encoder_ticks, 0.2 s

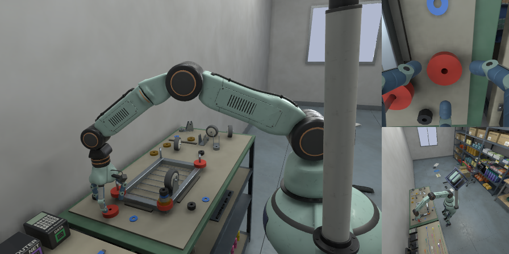R joints -14 54 66 -2 54 -41, 608 158 61, 0 0 -100, 56 83 0, 71, tips 0 -43 146, 38 22 147, -38 22 146. Torso joints 301. Base. Camera 15 738 607, 38 -86 -34, -92 -39 -4
1886,2663,2798,2028,2666,1587,71,0,-43,146,38,22,147,-38,22,146,301,0,0,2048

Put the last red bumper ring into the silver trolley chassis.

1888,2680,2795,2028,2652,1585,72,0,-43,146,38,22,147,-38,22,146,301,0,0,2048
